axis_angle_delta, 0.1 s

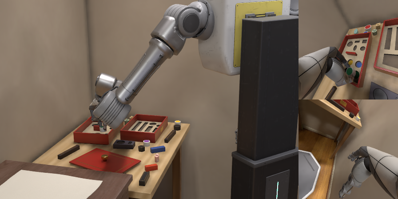R 224 -245 766, -12 -6 -99, 93 35 -13, 104, tips 9 -10 133, 25 112 135, 7 113 135, -11 113 131. L 517 367 878, -13 -1 -99, -99 -7 13, 14, tips 15 -29 134, 17 -70 135, 7 -49 68, -12 -46 60. Base. Camera -1106 1040 1519, 83 -47 -29, -50 -87 -2

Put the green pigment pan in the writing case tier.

right position: 0.0 0.0 0.0; rotation: 0.98 0.18 0.00 0.1; thumb: 0.0 0.0 0.0; index: 0.0 0.0 0.0; middle: 0.0 0.0 0.0; ring: 0.0 0.0 0.0
left position: -0.2 0.0 -1.9; rotation: 1.00 -0.06 -0.01 0.4; gripper: 0.0; thumb: -0.2 -1.1 -0.2; index: 0.1 1.1 -0.3; middle: 0.0 0.0 0.0; ring: 0.0 0.0 0.0
base: 0.0 0.0 0.0
